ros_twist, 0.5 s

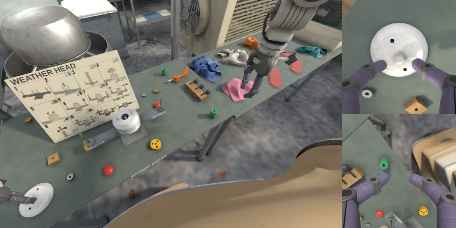R 321 -410 250, -1 0 -100, -88 48 1, 28, tips 0 -23 146, 0 22 146. L 311 417 52, 0 0 -100, 57 82 0, 36, tips 0 27 146, 0 -26 147. Base. Camera 84 -27 598, 55 -22 -81, -37 -93 0

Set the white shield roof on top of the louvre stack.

right_twist: {linear: {x: 0.000, y: 0.000, z: 0.000}, angular: {x: 0.00, y: 0.00, z: 0.00}}
right_gripper: {position: 0.029}
right_thumb: {thumb_x: 0.000, thumb_y: 0.000, thumb_z: 0.000}
right_index: {index_x: 0.000, index_y: 0.000, index_z: 0.000}
left_twist: {linear: {x: 0.000, y: 0.000, z: -0.032}, angular: {x: 0.00, y: 0.00, z: 0.00}}
left_gripper: {position: 0.036}
left_thumb: {thumb_x: 0.000, thumb_y: 0.000, thumb_z: 0.000}
left_index: {index_x: 0.000, index_y: 0.000, index_z: 0.000}
cmd_vel: {linear: {x: 0.000, y: 0.000}, angular: {z: 0.000}}
